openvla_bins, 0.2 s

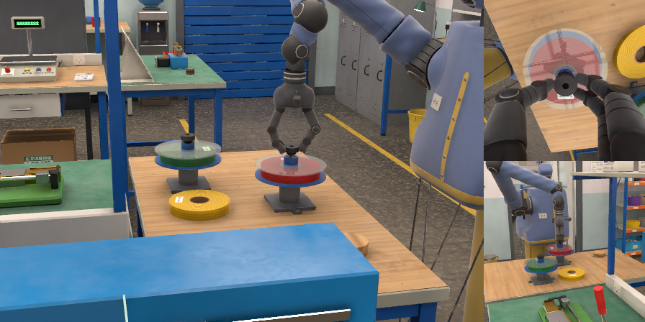R 140 -44 1825, -1 95 30, -100 -2 3, 34, tips 0 -29 176, 15 28 178, -15 27 178. Camera 676, 1 -95 -30

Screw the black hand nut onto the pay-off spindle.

128 129 129 128 128 128 32 128 128 128 128 128 128 128 128 128
